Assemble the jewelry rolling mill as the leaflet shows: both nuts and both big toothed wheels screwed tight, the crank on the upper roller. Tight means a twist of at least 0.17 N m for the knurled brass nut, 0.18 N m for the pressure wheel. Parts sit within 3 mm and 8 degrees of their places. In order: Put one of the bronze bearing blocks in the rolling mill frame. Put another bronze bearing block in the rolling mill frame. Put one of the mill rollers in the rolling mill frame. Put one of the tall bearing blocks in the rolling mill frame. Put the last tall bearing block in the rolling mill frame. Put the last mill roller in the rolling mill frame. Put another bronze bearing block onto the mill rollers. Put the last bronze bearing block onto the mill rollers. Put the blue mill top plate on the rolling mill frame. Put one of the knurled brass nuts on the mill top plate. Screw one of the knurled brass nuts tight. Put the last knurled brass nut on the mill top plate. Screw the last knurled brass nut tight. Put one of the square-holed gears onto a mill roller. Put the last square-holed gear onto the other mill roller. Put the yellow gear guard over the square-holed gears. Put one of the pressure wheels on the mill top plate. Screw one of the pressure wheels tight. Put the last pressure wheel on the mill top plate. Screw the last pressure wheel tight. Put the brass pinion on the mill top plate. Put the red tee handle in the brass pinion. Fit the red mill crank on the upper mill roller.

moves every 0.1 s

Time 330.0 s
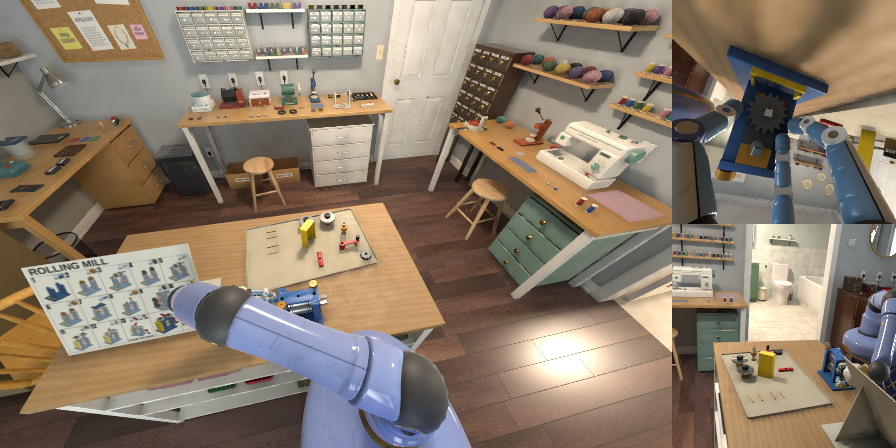C545 R448677330582552522485483597041t500441647i512507647m488505648e455596287

R483458499497499503500
R496448508494499508500m500502499
R511446519492498513500
R529458530489498516500
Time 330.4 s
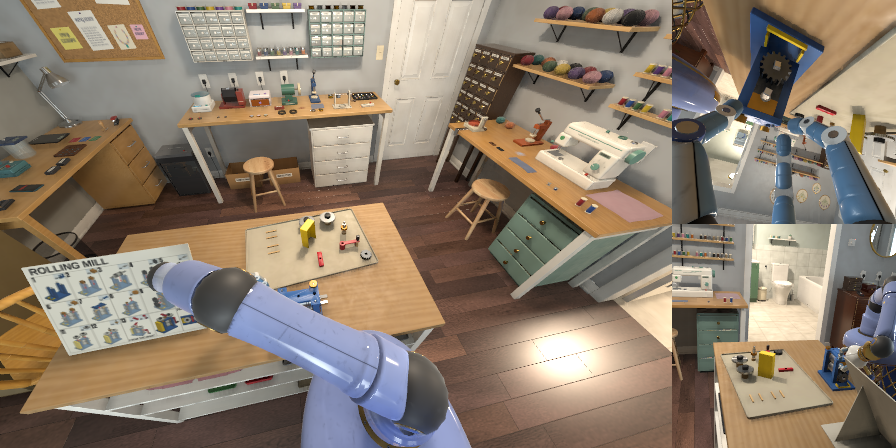C545 R446657334575563519484490598042t500441647i512507647m488507647e462578288

R543473536488497518500
R550486539487496521500
R553494539486495523500
R554501539486494524500
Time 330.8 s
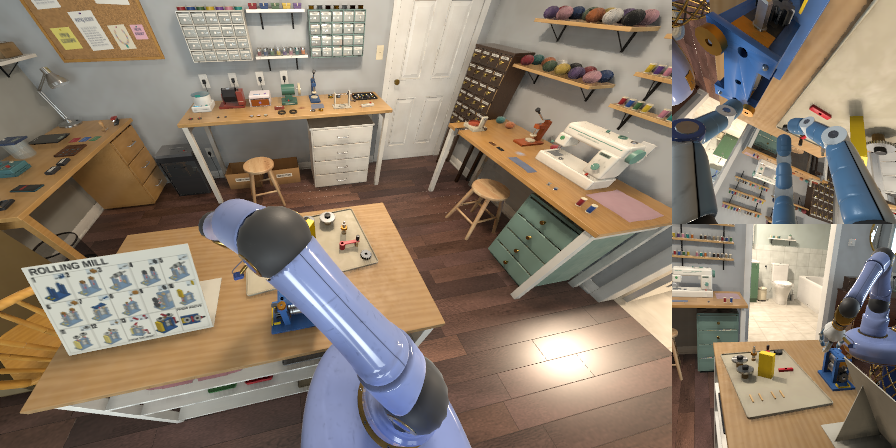C545 R466650350552585507479504598042t500441647i512507647m488507647e485556297

R553506539487494525500
R555510539487494527500
R556512538488493528500
R554515537489493528500
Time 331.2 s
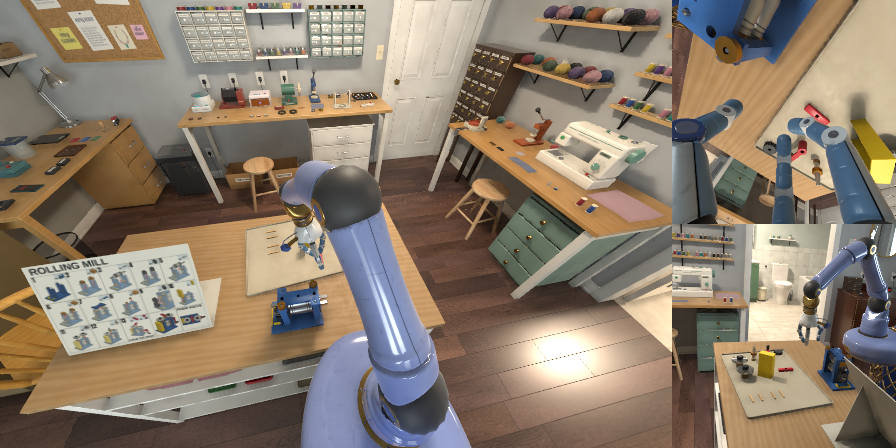C545 R488655366516598492466513593042t500441647i512507647m488507647e508549309

R554517537490493527500
R554519537491493526500
R554521536492494526500
R553524535493495525500
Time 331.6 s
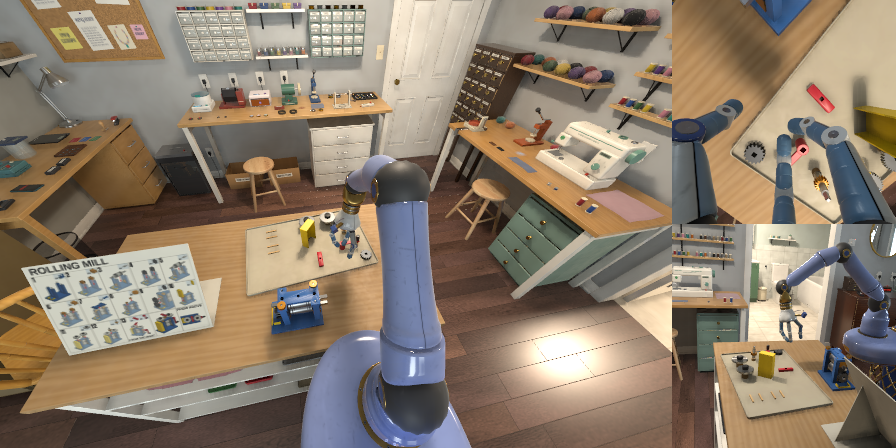C545 R510663381479595477453511587042t500441647i512507647m488507647e532560327

R552526535494495523500
R550529533496496519500
R545530530497497515500
R535529522498498510500
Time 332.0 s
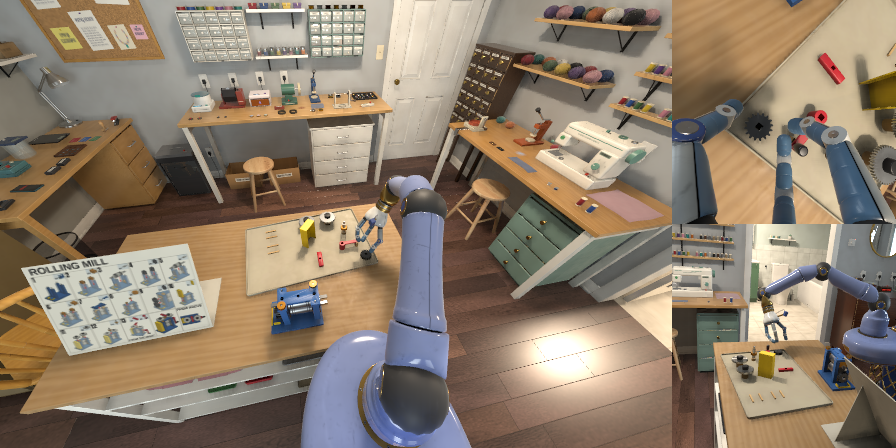C545 R531674395455583468445503584042t500441647i512507647m488507647e552588342

R521525513499499505500
R508515505
R501506501
hold
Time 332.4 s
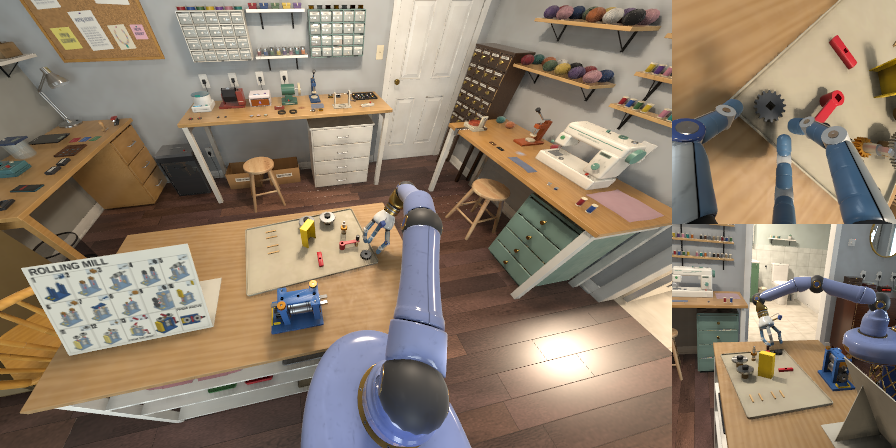C545 R537681399451581467445501583042t500441647i512507647m488507647e555601345

hold
hold
hold
R496506498
R491513496
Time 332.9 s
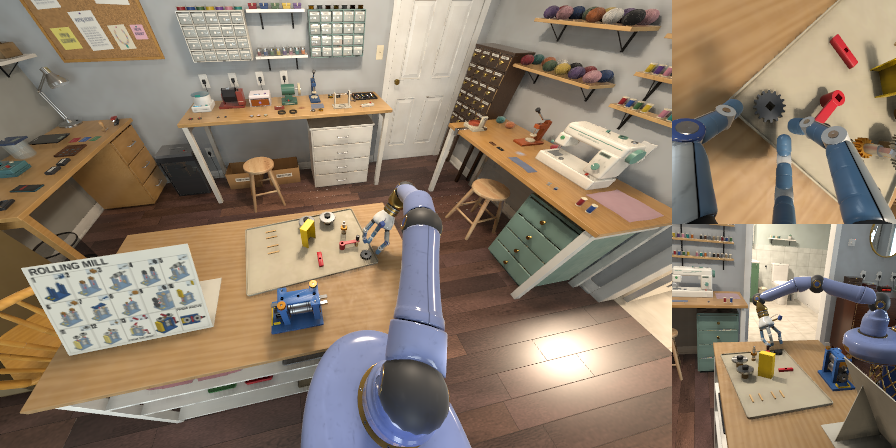C545 R536682399452581467445501583042t500441647i512507647m488507647e555601345

R488517494
R489517493
R492514493
R495510494
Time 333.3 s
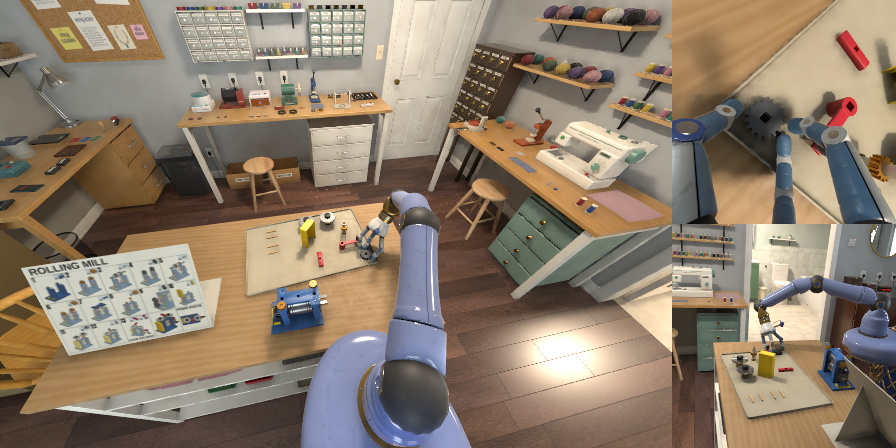C545 R531689396451581467444501583042t500441647i512507647m488507647e554601345

R498505496
hold
Rm494500503
Rm492500504
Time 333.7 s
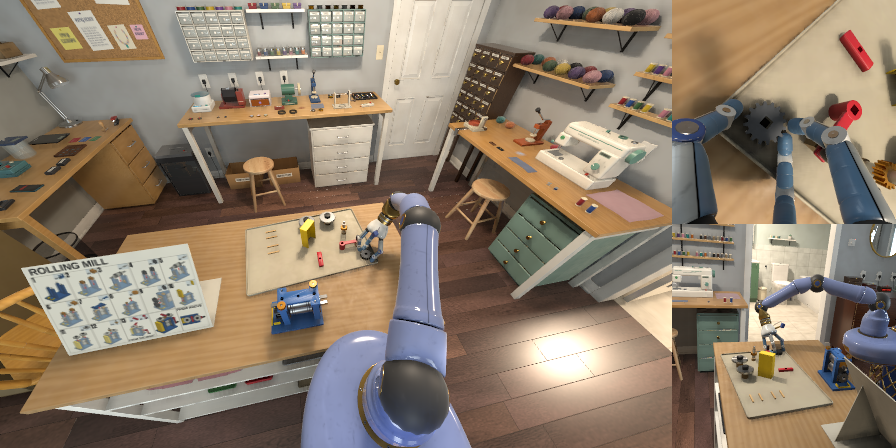C545 R531690395451581467445501583040t500441647i512507647m491507645e554600345

Rt500506500i497498500m499499501
Rt500508500i495497500m502498501
Rm503497501
Rt500505500i495497500
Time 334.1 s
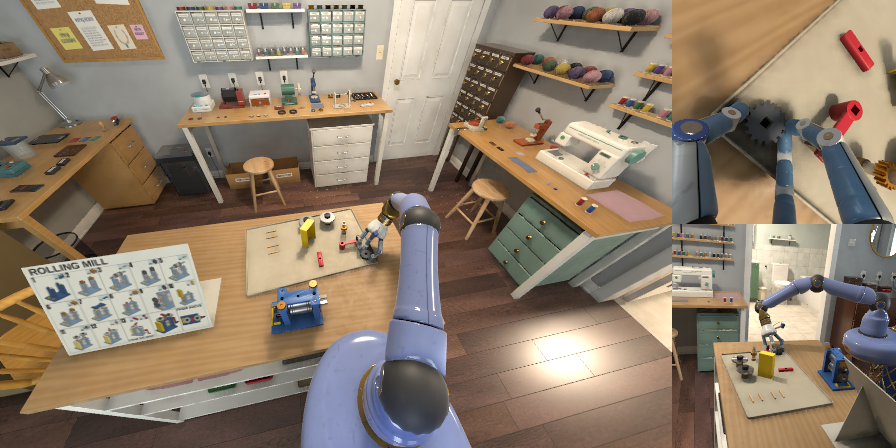C545 R531690395452581467445501583031t500447647i508505647m493505646e554600345

Rt500505500i495497500m503497501
Rt500505500
Rt500501500i496498498m501499499
Rt500510499i486492491m511493492
R499501500t500520497i476487481m521487483
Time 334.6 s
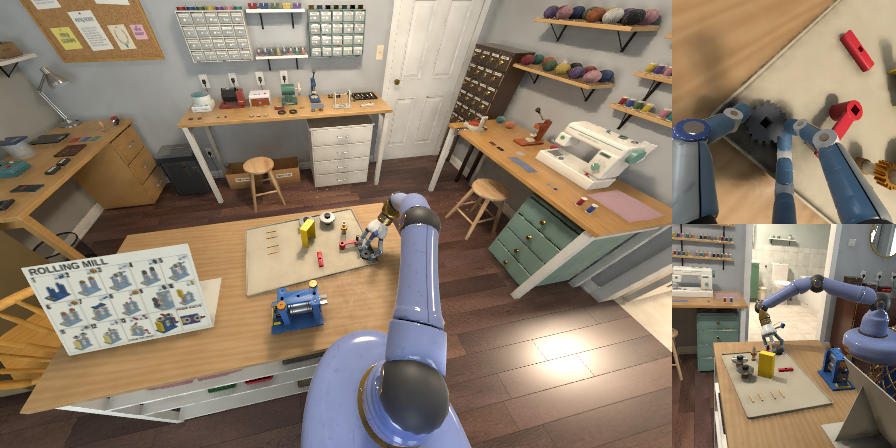C545 R531690395452581467445501583026t500450647i507503648m495503647e554600345

Rt500523495i473485478m524486480
R500500500t500518497i478489483m520489485
Rt500519496i477488482m521488484
Rt500521495i475487479m523487481
